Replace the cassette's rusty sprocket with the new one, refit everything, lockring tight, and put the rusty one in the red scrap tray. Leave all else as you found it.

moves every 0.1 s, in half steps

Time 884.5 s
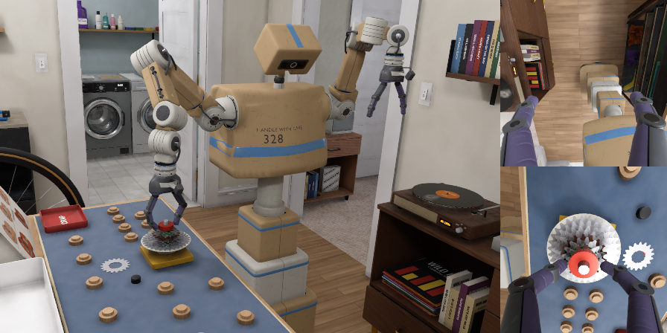C518 R448641555500600500419500442048t500468646i500532647e432533595 L614567624500600500414500450126t500575646i500426647e598512679

Rt500499500
R501496503500510500500
R501496503500532500500
R501496503500560500500
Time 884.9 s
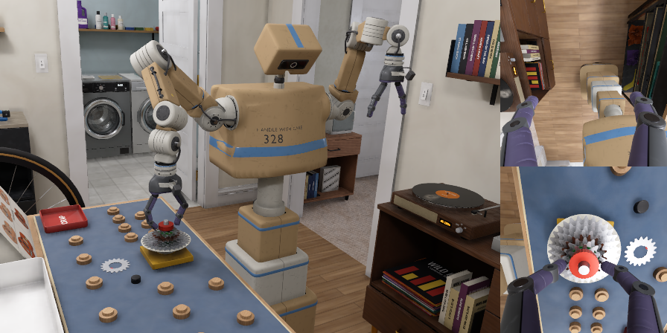C518 R448641555500600500411500454048t500467646i500532647e431533595 L614567624500600500414500450126t500575646i500426647e598512679

R500496504499586502500
R503496503499602502500
R503496503500608500500
R501498503498608499500
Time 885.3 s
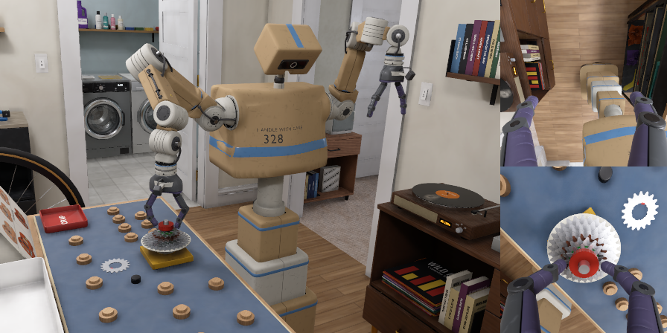C518 R448641555500600500403500525048t500467646i500532647e428535595 L614567624500600500414500450126t500575646i500426647e598512679

R501498503498608499500
R501498503500610500500
R501496503500608500500
R501496503500608500500
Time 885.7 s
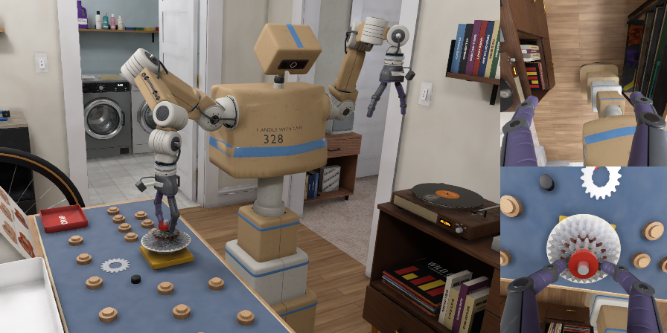C518 R448641555500600500449500586048t500467646i500532647e425539595 L614567624500600500414500450126t500575646i500426647e599512679

R501496503500608500500
R501496503500608500500
R501496503500608500500
R501496503500610500500
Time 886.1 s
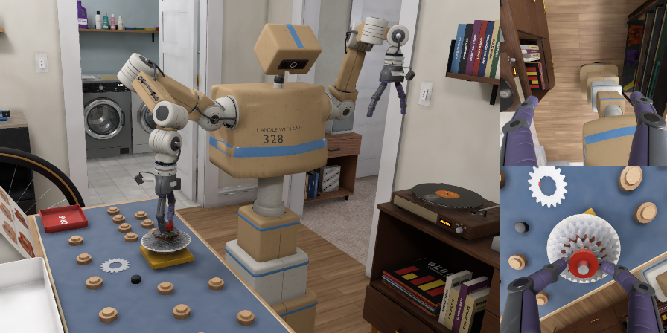C518 R448641555500600500524500597048t500467646i500532647e422542595 L614567624500600500414500450126t500575646i500426647e599512679

R501498503500610500500
R501498503500608500500
R499496502500608500500
R499496502500610500500
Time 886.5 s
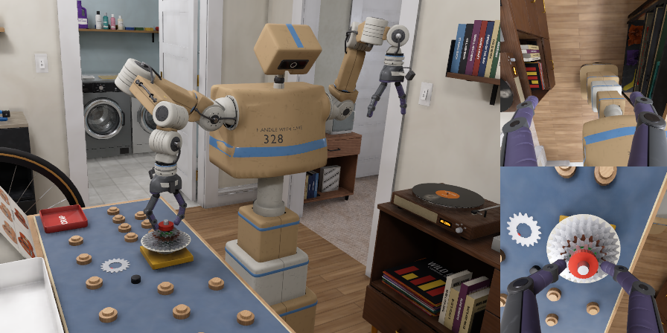C518 R448641555500600500585500552048t500467646i500532647e420546595 L614567624500600500414500450126t500575646i500426647e599512679

R501496503500608500500
R500496504500608500500
R498498504500608500500
R499498502500608500500
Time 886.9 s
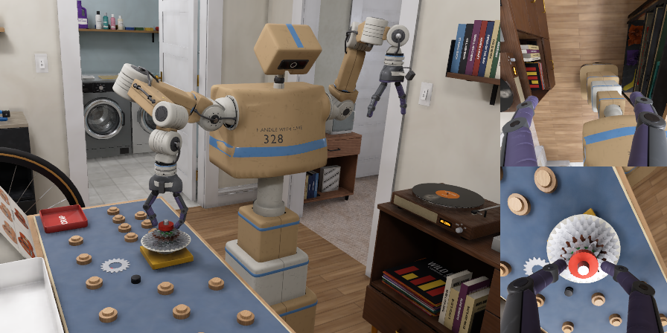C518 R448641555500600500597500478048t500467646i500532647e418549595 L614567624500600500414500450126t500575646i500426647e599512679

R500498504500608500500
R500496504500610500500e498502499
R500496504498608499500e504490500
R500496504498608499500
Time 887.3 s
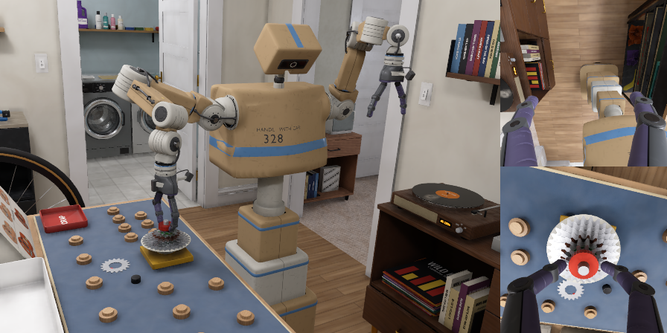C518 R448641555500600500554500416048t500467646i500532647e418550595 L614567624500600500414500450126t500575646i500426647e599512679

R500496504500610500500
R501496503500600500500
R500498504500582500500e504492500
R500496504500556500500
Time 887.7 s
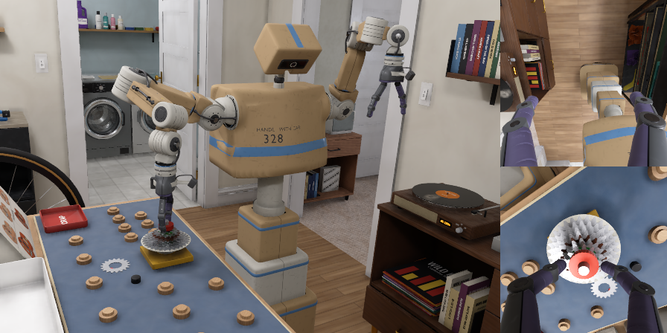C518 R448641555500600500497500400048t500467646i500532647e417551595 L614567624500600500414500450126t500575646i500426647e599512679

R500496504500528500500
hold
hold
hold
Rt500505500i500495500
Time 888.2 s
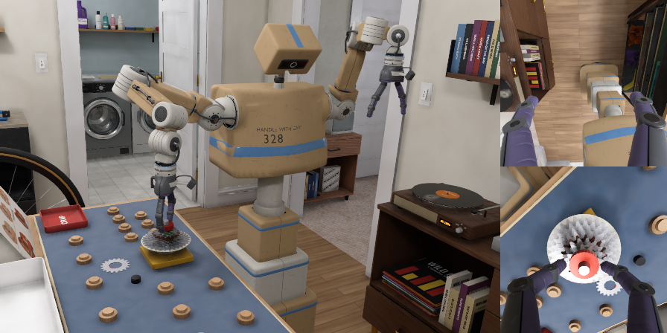C518 R448641555500600500484500401048t500467646i500532647e417550595 L614567624500600500414500450126t500575646i500426647e599512679

hold
Rt500505500i500495500
Rt500505500i500495500
Rt500505500i500495500
Rt500501500i500499500
Rt500504498i500493498
Rt500508497i500487496
Rt500512496i500482494
Rt500511497i500483495
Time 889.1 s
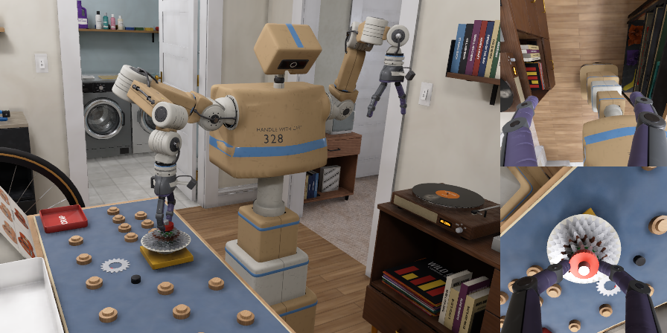C518 R448641555500600500484500401035t500474646i500526646e417550595 L614567624500600500414500450126t500575646i500426647e599512679

R501494503498486499500t500511497
R501494503498462499500
R501496503500434500500
R501496503500410500500e514480498
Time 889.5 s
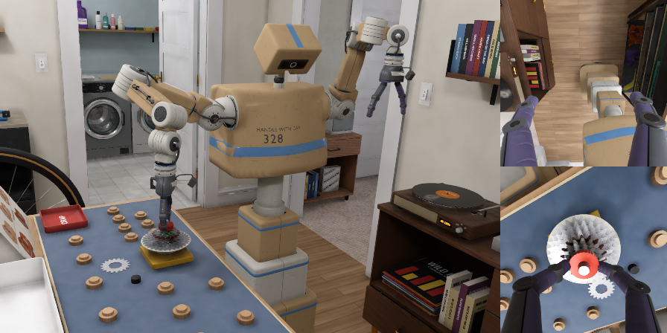C518 R448641555500600500510500400035t500475646i500526646e418550595 L614567624500600500414500450126t500575646i500426647e599512679

R501494503500398500500
R501494503500390500500
R501496503500390500500
R501496503500392500500
